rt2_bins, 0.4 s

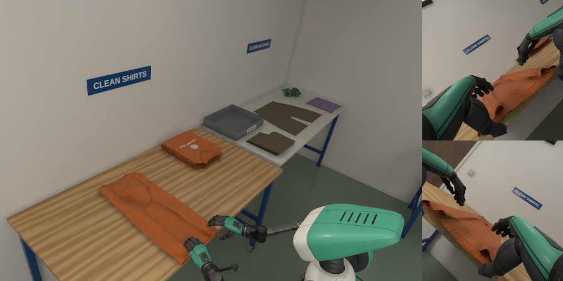R 585 -99 841, 66 24 -71, 67 25 70, 79, tips 15 0 124, 21 94 126, 4 93 126, -12 94 122, -27 94 107. L 579 59 840, 65 -24 -72, -67 26 -69, 78, tips 15 0 125, 21 -94 125, 4 -94 126, -13 -94 122, -27 -92 108. Base. Camera 52 794 1964, 50 -70 -51, -77 -63 11

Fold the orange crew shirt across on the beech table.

0 127 125 129 124 137 127 46 128 128 128 128 128 128 128 128 128 128 128 128 128 128 128 127 133 129 132 138 130 47 128 128 128 128 128 128 128 128 128 128 128 128 128 128 128 128 128 128
